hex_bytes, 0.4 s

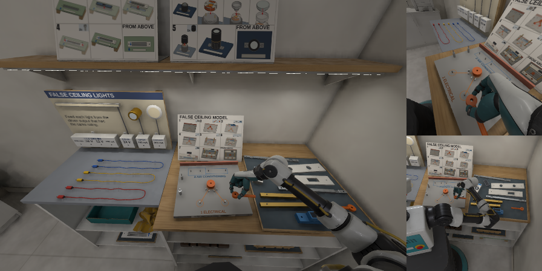R 153 580 343, -29 86 -42, -65 15 74, 14, tips 16 26 124, 15 66 125, 7 44 65, -10 42 58, -22 41 52. Base. Camera 1469, 0 59 81, 100 -1 0

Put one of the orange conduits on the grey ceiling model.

90476E90495279F494FFF800800800800800800800800800800800800800800800800800800
